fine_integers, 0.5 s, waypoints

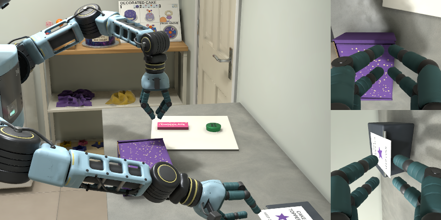R 720 -359 100, 90 13 -42, -42 -6 -91, 19, tips 19 -18 131, 19 18 131, -19 18 131, -19 -18 131. L 518 113 165, 0 1 -100, 99 12 0, 5, tips 19 11 131, 19 -10 131, -19 -11 131, -19 11 131. Base. Camera 507 -1280 679, 3 94 -34, 100 -3 0
72043,-35902,9995,-16046,13950,-8827,1946,1854,-1771,13083,1857,1795,13102,-1857,1781,13107,-1857,-1794,13128,51840,11269,16495,-20810,-23506,-94,464,1900,1059,13102,1857,-1025,13073,-1857,-1066,13101,-1857,1051,13093,0,0,0

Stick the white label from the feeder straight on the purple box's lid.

75911,-35349,7631,-16054,13950,-8825,986,1854,-1371,13083,1857,1295,13102,-1857,1281,13107,-1857,-1194,13128,51863,11270,16551,-20811,-23508,-94,492,1900,1081,13110,1857,-1113,13071,-1857,-1018,13158,-1857,1024,13104,9,22,1
